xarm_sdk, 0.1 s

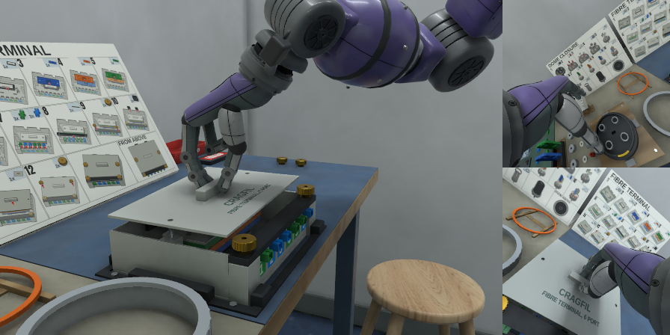R 424 -61 89, 1 1 -100, 100 4 1, 9, tips 15 35 124, 23 59 125, 6 59 125, -10 43 56. L 412 353 255, 0 0 -100, -100 0 0, 96, tips 15 12 123, 21 -106 124, 4 -106 125, -13 -107 122. Base. Camera 156 400 245, 41 -88 -25, -91 -42 -1
right.set_servo_cartesian([424.0, -60.8, 89.5, 179.2, -0.4, 92.0])
right.set_gripper_position(80)
right.move_thumb(15.0, 35.0, 123.9)
right.move_index(23.4, 59.3, 124.8)
right.move_middle(5.7, 58.7, 125.5)
right.move_ring(-10.4, 42.8, 55.8)
left.set_servo_cartesian([411.5, 352.8, 255.0, 180.0, 0.1, -90.0])
left.set_gripper_position(850)
left.move_thumb(15.0, 12.0, 123.1)
left.move_index(21.1, -105.7, 124.2)
left.move_middle(3.9, -106.2, 125.3)
left.move_ring(-12.6, -106.9, 121.5)
base.move(0.0, 0.0, 0.0)

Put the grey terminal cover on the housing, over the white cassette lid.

right.set_servo_cartesian([423.2, -60.3, 87.5, 178.9, -0.8, 91.5])
right.set_gripper_position(0)
right.move_thumb(15.9, 52.5, 118.0)
right.move_index(22.4, 52.0, 122.5)
right.move_middle(5.7, 48.7, 121.5)
right.move_ring(-10.4, 42.1, 56.5)
left.set_servo_cartesian([411.5, 352.9, 255.0, 180.0, 0.1, -90.0])
base.move(0.0, -0.2, 0.0)
